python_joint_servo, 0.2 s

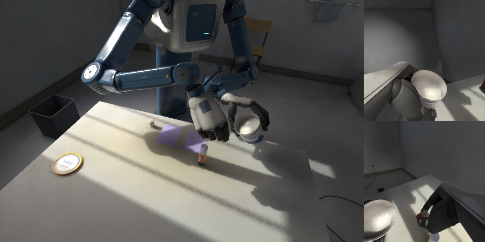R joints 31 48 -32 116 39 -69 67, 748 -233 194, 12 44 -89, 97 -26 1, 2, tips 21 49 177, 22 83 179, 10 64 91, -15 60 82, -31 58 74. L joints 34 8 -69 101 -43 -99 105, 736 -63 143, 71 -2 -70, -56 -61 -56, 96, tips 22 -13 177, 29 -133 180, 5 -128 178, -17 -129 173, -39 -131 153. Torso joints 345. Camera 1118 -658 717, -64 40 -66, 48 88 6
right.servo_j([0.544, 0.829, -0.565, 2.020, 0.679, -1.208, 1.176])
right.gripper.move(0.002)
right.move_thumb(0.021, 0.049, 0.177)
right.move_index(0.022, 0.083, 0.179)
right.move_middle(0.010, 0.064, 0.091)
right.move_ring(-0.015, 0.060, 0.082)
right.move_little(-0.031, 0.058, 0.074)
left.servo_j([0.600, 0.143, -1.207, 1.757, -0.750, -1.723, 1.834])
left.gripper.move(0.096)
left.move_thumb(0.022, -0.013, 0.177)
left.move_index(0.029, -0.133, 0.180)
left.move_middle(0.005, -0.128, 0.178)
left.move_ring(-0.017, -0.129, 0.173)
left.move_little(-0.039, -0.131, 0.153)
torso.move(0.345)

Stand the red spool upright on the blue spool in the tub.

right.servo_j([0.464, 0.843, -0.495, 2.121, 0.716, -1.152, 1.270])
right.gripper.move(0.000)
right.move_thumb(0.021, 0.058, 0.175)
right.move_index(0.023, 0.074, 0.177)
right.move_middle(0.009, 0.064, 0.091)
right.move_ring(-0.015, 0.061, 0.081)
right.move_little(-0.030, 0.058, 0.074)
left.servo_j([0.639, 0.141, -1.276, 1.744, -0.818, -1.776, 1.742])
left.gripper.move(0.081)
left.move_thumb(0.024, -0.041, 0.174)
left.move_index(0.030, -0.129, 0.180)
left.move_middle(0.006, -0.114, 0.176)
left.move_little(-0.039, -0.132, 0.154)
